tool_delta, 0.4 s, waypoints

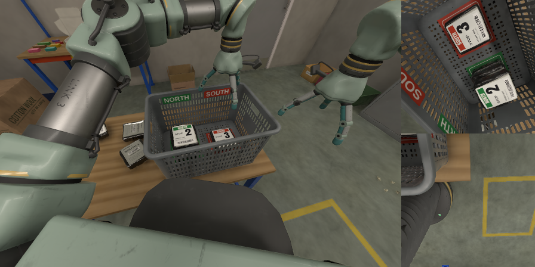R 348 297 305, 0 100 0, 95 0 -32, 142, tips 0 -91 142, 79 46 141, -79 45 141. L 87 296 452, 0 100 0, 28 0 -96, 142, tips 0 91 141, 79 -46 141, -79 -46 141. Base. Camera 1312, -1 77 64, 100 1 0

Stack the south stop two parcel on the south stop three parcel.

R499494498499500500500t500500500i500500500m499500500 L494497499500501500499t500500501i500500500m500500500 B485546606
